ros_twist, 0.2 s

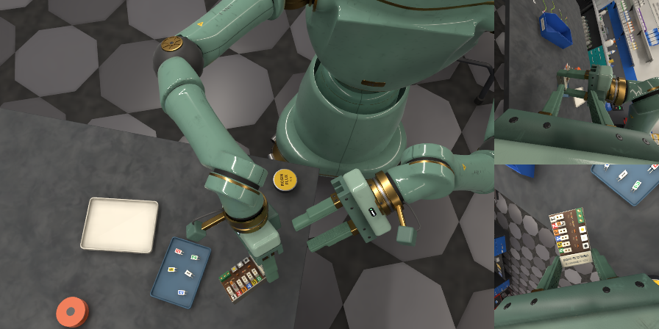R 705 -216 932, 34 26 -90, -69 -58 -43, 54. L 664 -150 1005, 50 -79 -36, -36 -56 74, 45. Camera 879 -215 1747, -40 -6 -92, -15 99 0

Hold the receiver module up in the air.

right_twist: {linear: {x: -0.043, y: 0.044, z: 0.136}, angular: {x: 0.86, y: -0.03, z: -0.73}}
right_gripper: {position: 0.043}
left_twist: {linear: {x: 0.047, y: -0.061, z: -0.026}, angular: {x: 0.03, y: -0.01, z: 0.01}}
left_gripper: {position: 0.045}
